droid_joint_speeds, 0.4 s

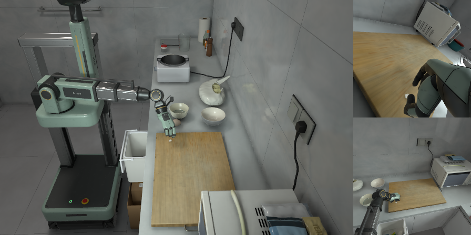R joints -80 90 90 90 147 67 -115, 246 644 57, 1 6 -100, 92 40 3, 11, tips 17 28 107, 18 66 108, 6 43 74, -10 40 66. Torso joints 569. Camera 1381 634 1003, -81 3 -59, 3 100 1

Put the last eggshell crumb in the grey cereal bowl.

[0.02, -0.04, -0.001, -0.001, 0.00, 0.01, -0.03, 0.88, 0.000, 0.000, 0.000, 0.000, 0.000, 0.000, 0.000, 0.000, 0.000, 0.000, 0.000, 0.000, 0.000]
